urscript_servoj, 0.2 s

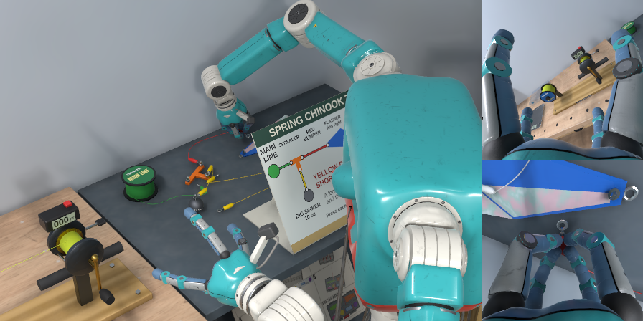R joints 64 81 -99 77 87 -72 15, 363 -635 36, -28 -32 -91, 96 -8 -27, 7, tips 0 -10 120, 11 0 121, 0 11 122, -11 0 121. L joints 7 57 33 130 -75 56 -101, 394 322 431, 66 -75 -7, -74 -67 5, 126, tips 0 73 123, 73 0 123, 0 -73 123, -73 0 123. Torso joints 525. Base. Camera 278 1261 1258, 4 -82 -57, -100 -3 -3
servoj([1.1208, 1.4077, -1.7323, 1.3489, 1.5259, -1.2511, 0.2564]) # right
rq_move(240) # right
set_thumb([0.000, -0.010, 0.120]) # right
set_index([0.011, 0.000, 0.121]) # right
set_middle([0.000, 0.011, 0.122]) # right
set_ring([-0.011, 0.000, 0.121]) # right
servoj([0.1178, 0.9867, 0.5767, 2.2632, -1.3023, 0.9826, -1.7708]) # left
rq_move(0) # left
set_thumb([0.000, 0.073, 0.123]) # left
set_index([0.073, 0.000, 0.123]) # left
set_middle([0.000, -0.073, 0.123]) # left
set_ring([-0.073, 0.000, 0.123]) # left
set_torso([0.525])
set_base([0.000, 0.000, 0.0000])

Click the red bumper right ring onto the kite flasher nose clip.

servoj([1.1206, 1.2775, -1.7828, 1.2231, 1.4452, -1.3597, 0.2002]) # right
rq_move(255) # right
set_thumb([0.000, 0.009, 0.107]) # right
set_index([-0.019, 0.000, 0.096]) # right
set_middle([0.001, -0.020, 0.096]) # right
set_ring([0.020, 0.000, 0.097]) # right
set_base([0.000, 0.000, -0.0002])
